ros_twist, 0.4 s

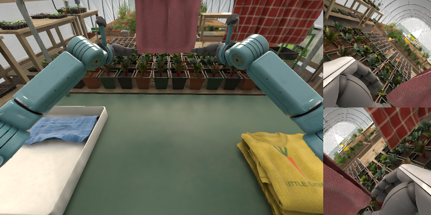R 774 -146 273, 60 77 -22, 72 -64 -27, 30, tips 15 24 124, 21 69 126, 4 70 125. L 787 124 267, 60 -77 -22, -72 -64 26, 30, tips 15 -24 125, 21 -69 125, 4 -70 125. Base. Head 0 40. Camera 205 0 453, 77 0 -64, 0 -100 0

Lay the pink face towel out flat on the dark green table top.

right_twist: {linear: {x: 0.015, y: 0.001, z: -0.002}, angular: {x: 0.00, y: 0.00, z: 0.00}}
right_gripper: {position: 0.030}
right_thumb: {thumb_x: 0.000, thumb_y: 0.000, thumb_z: 0.000}
right_index: {index_x: 0.000, index_y: 0.000, index_z: 0.000}
right_middle: {middle_x: 0.000, middle_y: 0.000, middle_z: 0.000}
left_twist: {linear: {x: 0.013, y: -0.005, z: 0.001}, angular: {x: 0.00, y: 0.00, z: 0.00}}
left_gripper: {position: 0.030}
left_thumb: {thumb_x: 0.000, thumb_y: 0.000, thumb_z: 0.000}
left_index: {index_x: 0.000, index_y: 0.000, index_z: 0.000}
left_middle: {middle_x: 0.000, middle_y: 0.000, middle_z: 0.000}
cmd_vel: {linear: {x: 0.000, y: 0.000}, angular: {z: 0.000}}
head: {pan: 0.00, tilt: 0.00}
